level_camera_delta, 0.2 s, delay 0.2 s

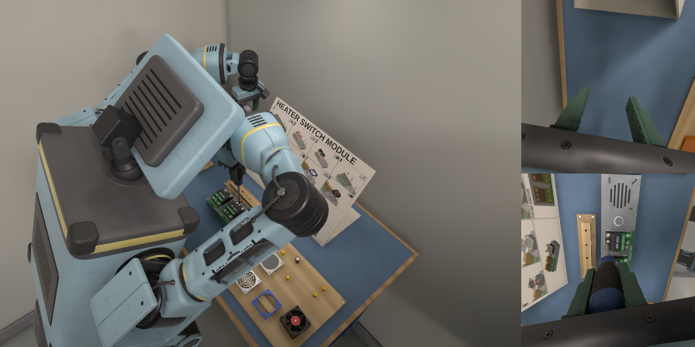R -36 762 640, 0 100 1, -58 1 -81, 29. L -16 847 1014, 1 100 0, -85 1 -52, 51. Base. Camera 973, 3 76 64, 100 -4 0

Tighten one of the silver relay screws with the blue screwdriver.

R499500498499391499471 L500500500 B500500500
